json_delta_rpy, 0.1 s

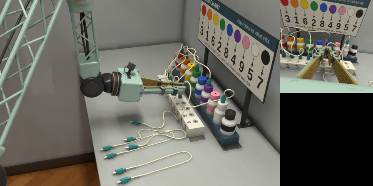R 444 -668 971, -3 -98 -21, -100 3 0, 14. Base. Camera -559 -277 1630, 82 -19 -54, -24 -97 -1

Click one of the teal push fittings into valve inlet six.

{"arm": {"position": {"x": 0.4, "y": -2.0, "z": -8.3}, "rotation": {"roll": -0.3, "pitch": -0.1, "yaw": 0.1}, "grip": 0.00}}
